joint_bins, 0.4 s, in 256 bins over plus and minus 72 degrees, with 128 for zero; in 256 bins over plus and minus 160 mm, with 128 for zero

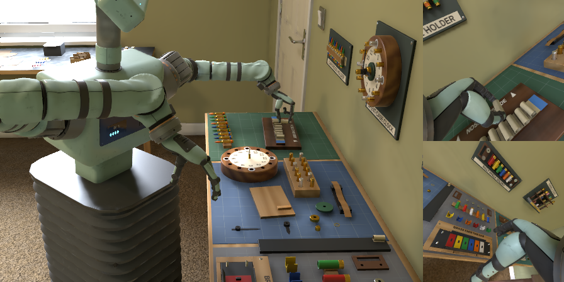R joints 118 76 -91 127 -125 77 -129, 468 -148 276, 1 0 -100, 99 17 1, 81, tips 13 -10 103, 18 89 104, 3 90 105. L joints -45 55 51 86 118 -64 3, 192 686 77, 16 -27 -95, -86 -51 0, 9, tips 14 -23 104, 13 -52 106, 5 -37 56. Torso joints 224. Base. Camera 1002 -752 753, -57 70 -42, 78 63 -1

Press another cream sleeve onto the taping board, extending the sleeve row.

128 128 128 128 128 128 128 255 128 128 128 128 128 128 128 128 128 133 127 134 97 138 116 110 0 128 128 128 128 128 128 128 128 128 128 128 128 128
